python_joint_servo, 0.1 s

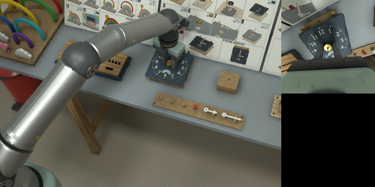R joints 26 60 5 57 -5 63 -3, 668 -274 71, 0 0 -100, -31 -95 0, 31. Torso joints 513. Camera -97 -570 1150, 47 27 -84, 37 -93 -9
arm.servo_j([0.452, 1.041, 0.088, 1.002, -0.087, 1.102, -0.050])
arm.gripper.move(0.031)
torso.move(0.513)

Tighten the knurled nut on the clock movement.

arm.servo_j([0.500, 1.047, 0.193, 1.002, -0.188, 1.107, -0.473])
